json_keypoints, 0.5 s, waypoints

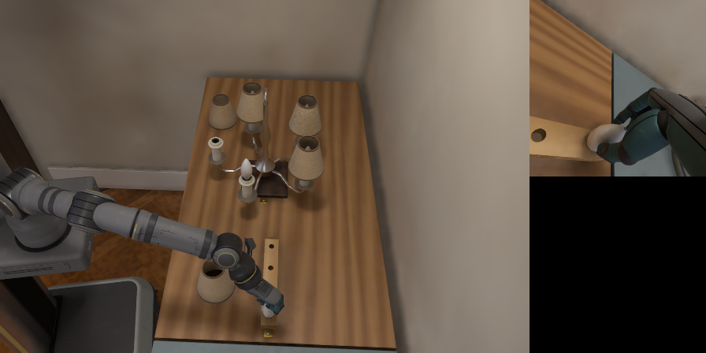R 648 -296 79, 0 1 -100, 77 -64 0, 16, tips 13 18 105, 13 57 106, 6 36 62. Base. Camera 563 -802 1165, 9 65 -76, 99 -13 1
{"arm": {"points": [648.4, -296.6, 199.4, 634.6, -284.7, 79.5, 662.1, -307.3, 79.3], "thumb": [13.0, 18.4, 104.6], "index": [12.9, 56.8, 105.6], "middle": [5.7, 36.3, 62.1]}, "base": [0.0, 0.0, 0.000]}

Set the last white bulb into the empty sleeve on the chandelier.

{"arm": {"points": [648.4, -296.6, 199.4, 640.5, -289.6, 79.5, 656.1, -302.4, 79.4], "thumb": [13.0, 29.5, 101.7], "index": [13.8, 45.4, 101.8], "middle": [5.7, 36.3, 59.1]}, "base": [-0.1, -0.1, 0.000]}
